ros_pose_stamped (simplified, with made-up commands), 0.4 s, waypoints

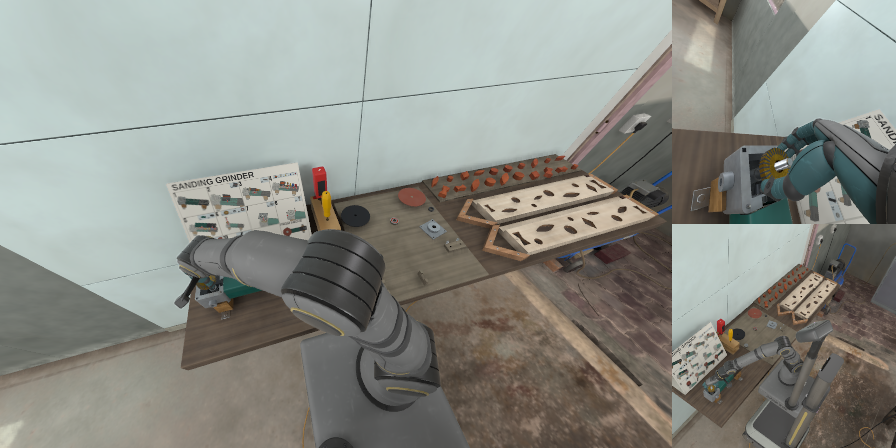R 368 402 126, 1 -1 -100, 71 70 0, 38, tips 12 13 105, 18 64 105, 4 64 106. Base. Camera 14 139 674, 63 -17 -76, -27 -96 0
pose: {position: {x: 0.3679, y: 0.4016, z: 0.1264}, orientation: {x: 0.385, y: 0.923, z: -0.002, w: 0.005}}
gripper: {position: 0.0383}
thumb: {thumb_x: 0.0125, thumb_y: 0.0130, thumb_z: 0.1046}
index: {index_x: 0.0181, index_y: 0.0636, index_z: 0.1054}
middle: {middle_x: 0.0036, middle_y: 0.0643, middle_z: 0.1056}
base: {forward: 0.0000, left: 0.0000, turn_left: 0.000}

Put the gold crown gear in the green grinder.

pose: {position: {x: 0.3682, y: 0.4013, z: 0.1099}, orientation: {x: 0.385, y: 0.923, z: -0.002, w: 0.005}}
gripper: {position: 0.0237}
thumb: {thumb_x: 0.0139, thumb_y: 0.0306, thumb_z: 0.1017}
index: {index_x: 0.0177, index_y: 0.0522, index_z: 0.1034}
middle: {middle_x: 0.0032, middle_y: 0.0578, middle_z: 0.1043}
base: {forward: -0.0001, left: 0.0001, turn_left: 0.000}
